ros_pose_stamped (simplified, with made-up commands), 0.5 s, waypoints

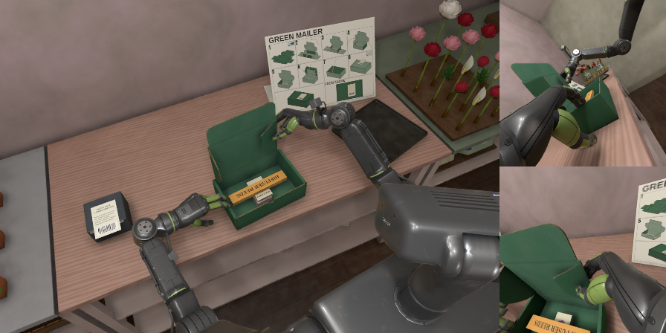R 626 -98 989, 5 81 -59, 100 -6 0, 6, tips 14 38 123, 23 59 124, 6 60 124, -10 43 56, -22 42 51. L 520 160 885, 6 -64 -76, -5 76 -65, 66, tips 15 -7 125, 24 -87 126, 6 -87 125, -10 -40 66, -22 -39 59. Base. Camera -9 271 1806, 55 -24 -80, -47 -88 -6
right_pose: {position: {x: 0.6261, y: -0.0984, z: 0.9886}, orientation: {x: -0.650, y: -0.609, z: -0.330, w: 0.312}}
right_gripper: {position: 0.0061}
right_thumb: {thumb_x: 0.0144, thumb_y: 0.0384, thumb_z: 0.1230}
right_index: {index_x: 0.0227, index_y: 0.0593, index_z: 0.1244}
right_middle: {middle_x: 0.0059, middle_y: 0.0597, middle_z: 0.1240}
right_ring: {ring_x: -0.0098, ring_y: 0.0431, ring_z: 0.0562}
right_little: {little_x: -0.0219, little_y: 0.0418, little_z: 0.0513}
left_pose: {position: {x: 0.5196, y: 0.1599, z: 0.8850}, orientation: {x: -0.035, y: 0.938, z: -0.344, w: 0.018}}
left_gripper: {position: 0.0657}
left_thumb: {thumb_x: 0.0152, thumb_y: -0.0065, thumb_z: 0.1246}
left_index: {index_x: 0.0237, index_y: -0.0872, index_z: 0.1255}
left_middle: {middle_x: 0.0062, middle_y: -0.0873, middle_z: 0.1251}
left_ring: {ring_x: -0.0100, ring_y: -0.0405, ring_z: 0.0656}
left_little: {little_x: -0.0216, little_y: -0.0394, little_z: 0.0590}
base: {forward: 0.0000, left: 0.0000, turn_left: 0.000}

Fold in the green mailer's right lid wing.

right_pose: {position: {x: 0.6231, y: -0.1053, z: 0.9880}, orientation: {x: -0.645, y: -0.621, z: -0.320, w: 0.309}}
right_gripper: {position: 0.0441}
right_thumb: {thumb_x: 0.0154, thumb_y: 0.0131, thumb_z: 0.1242}
right_index: {index_x: 0.0239, index_y: 0.0753, index_z: 0.1256}
right_middle: {middle_x: 0.0059, middle_y: 0.0742, middle_z: 0.1249}
right_ring: {ring_x: -0.0098, ring_y: 0.0407, ring_z: 0.0637}
right_little: {little_x: -0.0217, little_y: 0.0394, little_z: 0.0577}
left_pose: {position: {x: 0.5190, y: 0.1607, z: 0.8715}, orientation: {x: -0.044, y: 0.945, z: -0.324, w: 0.009}}
left_gripper: {position: 0.0510}
left_thumb: {thumb_x: 0.0153, thumb_y: -0.0066, thumb_z: 0.1246}
left_index: {index_x: 0.0239, index_y: -0.0865, index_z: 0.1256}
left_middle: {middle_x: 0.0052, middle_y: -0.0626, middle_z: 0.1211}
left_ring: {ring_x: -0.0101, ring_y: -0.0397, ring_z: 0.0643}
left_little: {little_x: -0.0214, little_y: -0.0394, little_z: 0.0588}
base: {forward: 0.0007, left: -0.0006, turn_left: 0.000}
